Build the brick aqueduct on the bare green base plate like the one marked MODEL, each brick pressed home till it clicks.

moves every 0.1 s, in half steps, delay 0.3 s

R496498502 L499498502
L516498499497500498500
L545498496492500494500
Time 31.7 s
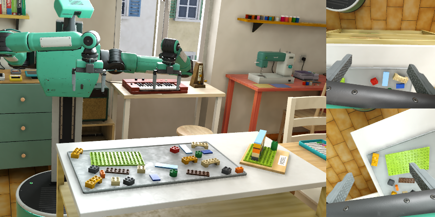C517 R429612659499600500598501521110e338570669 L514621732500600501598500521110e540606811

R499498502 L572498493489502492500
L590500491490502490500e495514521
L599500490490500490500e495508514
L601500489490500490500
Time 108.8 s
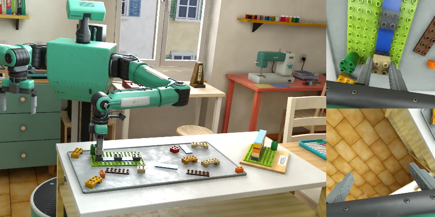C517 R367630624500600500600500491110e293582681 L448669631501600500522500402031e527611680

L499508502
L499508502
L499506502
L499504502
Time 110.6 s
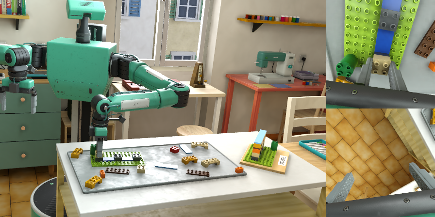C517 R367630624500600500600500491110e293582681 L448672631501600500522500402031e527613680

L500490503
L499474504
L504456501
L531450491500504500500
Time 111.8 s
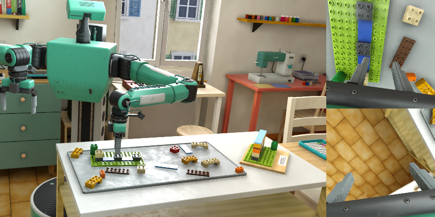C517 R367630624500600500600500491110e293582681 L472664622500600500514500401046e538608690

L561516480498508499500
L534508490
hold
hold
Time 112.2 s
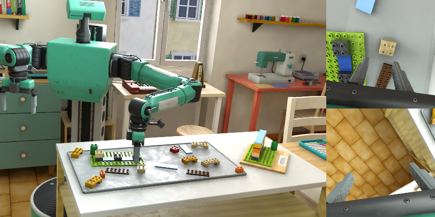C517 R367630624500600500600500491110e293582681 L490669616500600500508500400046e542609695

hold
hold
hold
L499520502e493502490
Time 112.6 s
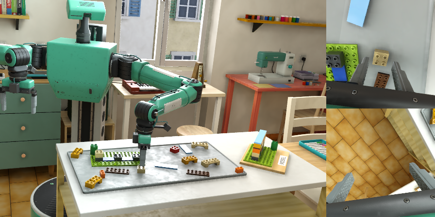C517 R367630624500600500600500491110e293582681 L493670615500600500507500400046e542609695

L499540502501502498500
L499542502
L498528503
L498512503
hold
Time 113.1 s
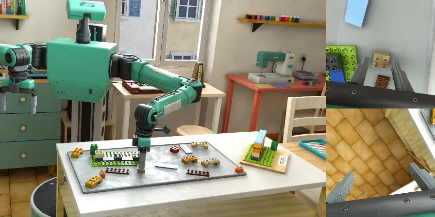C517 R367630624500600500600500491110e293582681 L493675615501600501506500400046e542611694

L499498502
L499498502500500500460
L499498502500500500460
L499496502500500500460
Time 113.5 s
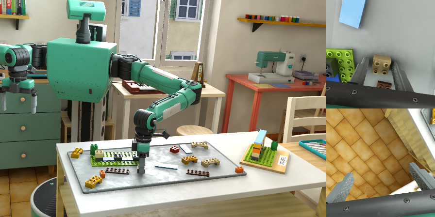C517 R367630624500600500600500491110e293582681 L493678616501600500506500400046e542611694

L499496502500500500490
L499496502500500500490
L499498502500500500490
hold
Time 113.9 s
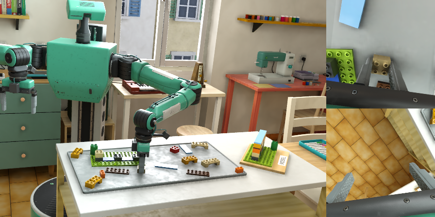C517 R367630624500600500600500491110e293582681 L493678615501600501506501400031e542612694

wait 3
L498486503
L497470508
L491448530498494499500
L483434557500488500500
L479438581500484500500
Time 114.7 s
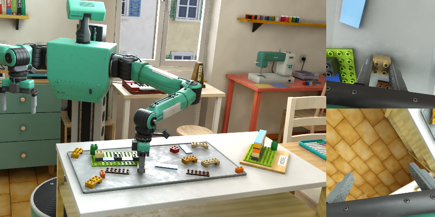C517 R367630624500600500600500491110e293582681 L493676616501600501506501400031e542611695

L475456593500484500500
L476486584500484500500e525488538
L480510569502486501500
L486522539
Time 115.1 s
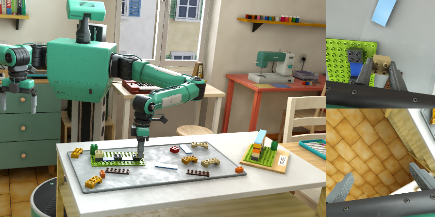C517 R367630624500600500600500491110e293582681 L490665631501600499516499401031e548607703

L494522515
L498512503500498500500
hold
L499498502500500500500
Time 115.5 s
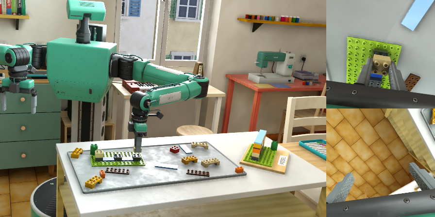C517 R367630624500600500600500491110e293582681 L487668640501600500522500402031e551607707

L499498502
hold
hold
L498504503
L496508505
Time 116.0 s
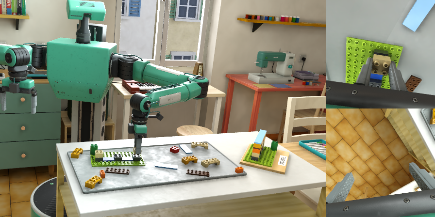C517 R367630624500600500600500491110e293582681 L487669640501600500522500403031e551607707

L496510502
L497506500
L499504502
hold
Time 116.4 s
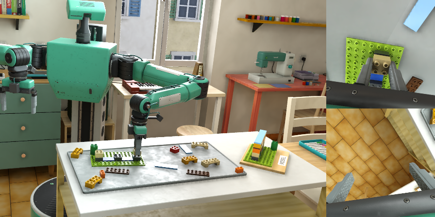C517 R367630624500600500600500491110e293582681 L487671640501600500522500403031e551608707

hold
L499508502
L499516502
L499520502
L499518502
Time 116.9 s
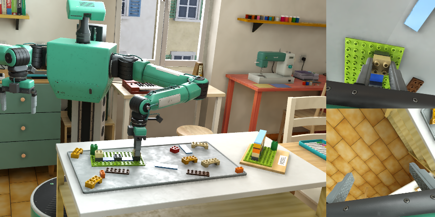C517 R367630624500600500600500491110e293582681 L487671640500600500522500403031e551608707

hold
hold
L499510502
L499502502499500502515
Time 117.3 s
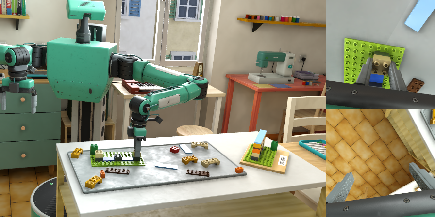C517 R367630624500600500600500491110e294582681 L487672640501600500522500403031e550609707

hold
hold
L498496503500500500500
L498490503
L498474503
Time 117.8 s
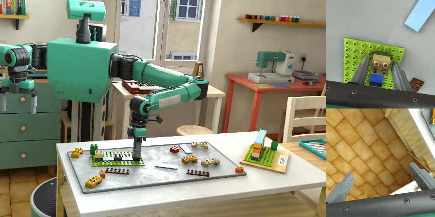C517 R367630624500600500600500491110e293582681 L487673639500600500522500402046e551609707

L504456505500498500500
L524450522500488500500
L547456541500478500500
L565476557500474500500
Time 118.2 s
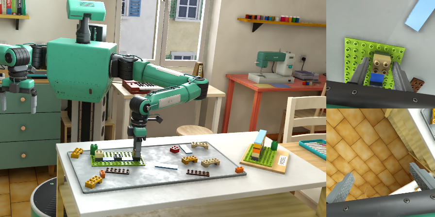C517 R367630624500600500600500491110e293582681 L487670640500600500522500403046e551608708

L572492562500472500500
L573504563500472500500
L573510563501472498500
L573514563501472498500
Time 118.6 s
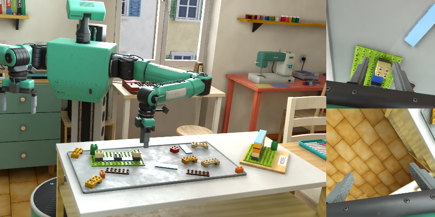C517 R367630624500600500600500491110e293582681 L498663648500600500537500407046e558605723

L573516563500472500500
L572518562500472500500
L570518560500472500500
L561516552501472498500
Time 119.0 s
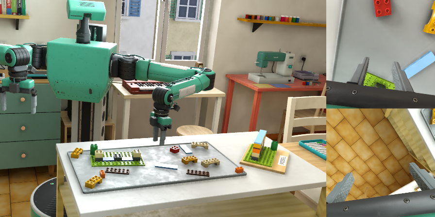C517 R367630624500600500600500491110e293582681 L513665661500600500555500417046e563602742

L545512540501474498500
L524506522500484500500
L507502510
hold
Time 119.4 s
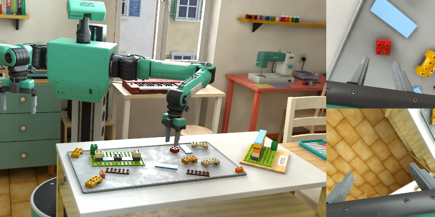C517 R367630624500600500600500491110e293582681 L527669672500600500571500430046e564598757

hold
L497518500498498499500
L497538500498496499500
L497540500
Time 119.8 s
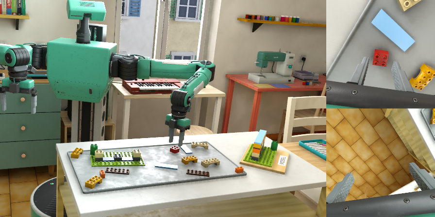C517 R367630624500600500600500491110e293582681 L529670674500600500574500433046e564598759

L499528502
L499514502
hold
hold
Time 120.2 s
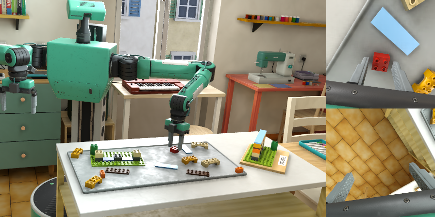C517 R367630624500600500600500491110e293582681 L529677674500600500576500434046e564598757

L499496502500500500460
L499496502500500500460
L499498502500500500460
hold
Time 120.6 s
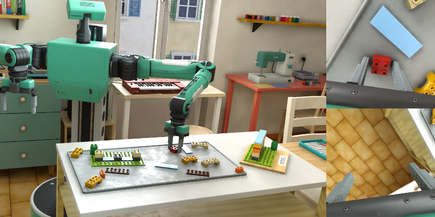C517 R367630624500600500600500491110e293582681 L529678674500600500575499434046e564598757

hold
hold
L499486502
L494470501
L480444490500508500500
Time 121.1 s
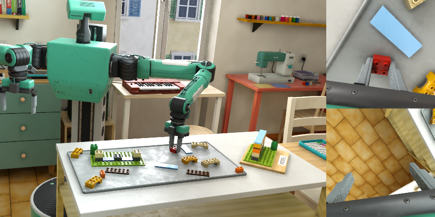C517 R367630624500600500600500491110e293582681 L529678674500600500575500434031e564598757

L461426479501518498500
L441428465501522498500
L426442456500522500500
L417456450500522500500
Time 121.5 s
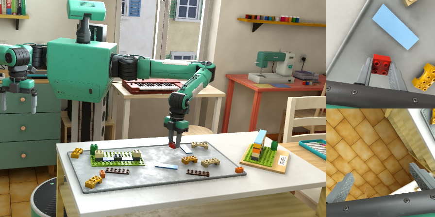C517 R367630624500600500600500491110e293582681 L526668672501600500571499430031e564599755

L414464448500522500500
Re504502498 L413472447500520500500e479510396
L410478447499520502500
L410482447499522502500
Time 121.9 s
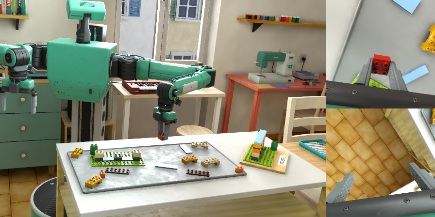C517 R367630624500600500600500491110e293582681 L509658661501600500559500419031e562603738

L410490447500522500500
L411498446500522500500
L411504446500522500500
L411516448500522500500
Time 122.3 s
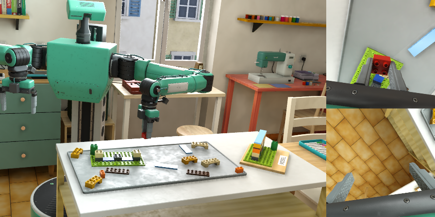C517 R367630624500600500600500491110e293582681 L491655650501600500546500411031e556604716

L416528452499522502500
L435544463499520502500
L459554475498520499500e466516458
L481546489498512499500
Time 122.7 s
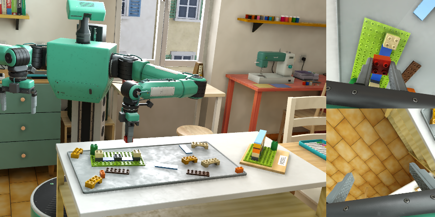C517 R367630624500600500600500491110e293582681 L473659639501600501531501405031e544607697

L494528498
L498512503
hold
L499498502
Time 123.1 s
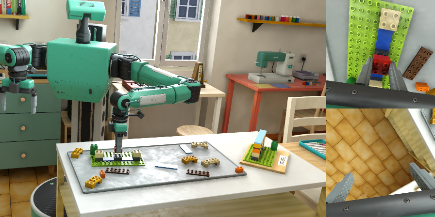C517 R367630624500600500600500491110e293582681 L467668635501600500522500403031e540610692

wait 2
L502502501499502502500
L502506501
L500508500
L499506502
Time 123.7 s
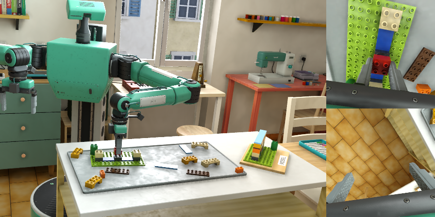C517 R367630624500600500600500491110e293582681 L467669635501600500522500402031e540610693

L499504502
L499502502
hold
hold
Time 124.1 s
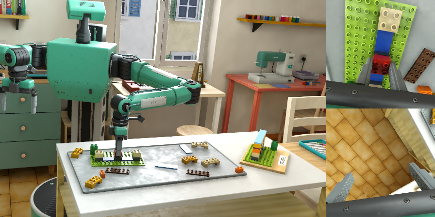C517 R367630624500600500600500491110e293582681 L467671635500600500522500402031e541611693

L499508502
L499516502
L499518502
L499518502
hold
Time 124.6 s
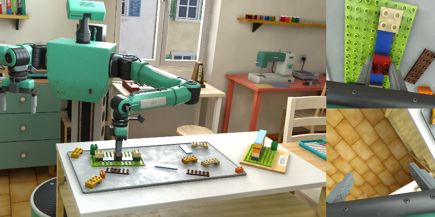C517 R367630624500600500600500491110e293582681 L467672635500600500522500402031e540611693

hold
L499510502
L499502502500500500515
hold
hold
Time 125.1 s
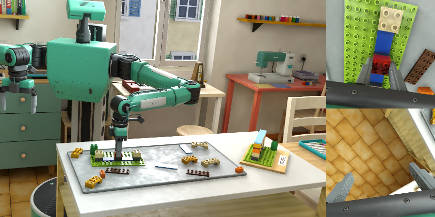C517 R367630624500600500600500491110e294582681 L467672635500600500522500402031e540611693

hold
L498490503
L499474502
L503456502500498500500
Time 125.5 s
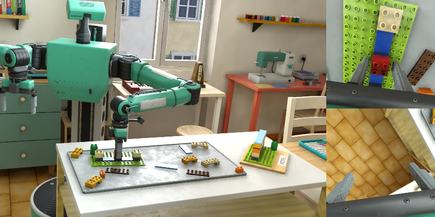C517 R367630624500600500600500491110e293582681 L467673635500600500522500402046e540612693

L533448502500484500500
L563452501500470500500
L588466502500464500500
L595482502500464500500e535482550
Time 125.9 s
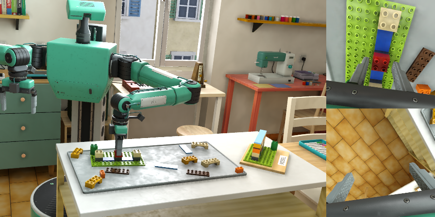C517 R367630624500600500600500491110e293582681 L468667635500600500523500403046e542609694

L600492501500462500500
L599494500500462500500
L600498501500462500500
L598500501500462500500
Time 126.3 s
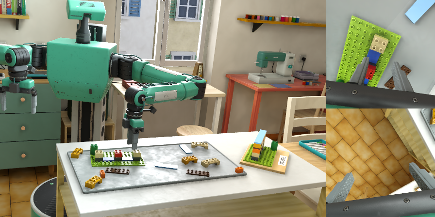C517 R367630624500600500600500491110e293582681 L487661635500600500547500412046e550606706

L598502501501462498500
L598502501500462497500
L598504501498462499500
L598504501498462499500
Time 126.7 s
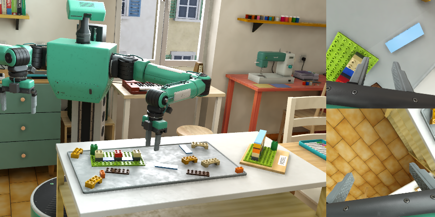C517 R367630624500600500600500491110e293582681 L508661634500600500570500429046e555605716

L598506501500462500500
L598506501500462500500e507492517
L599506500500462500500
L599504500498462499500
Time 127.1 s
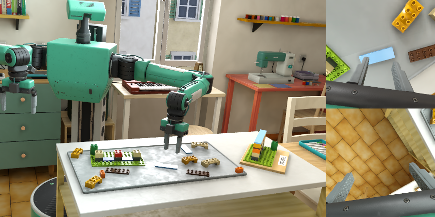C517 R367630624500600500600500491110e293582681 L529662634500600500587500451046e558605723

L598508501500462497500
L598508501500462497500
L598508501500462500500
L596508503500464500500
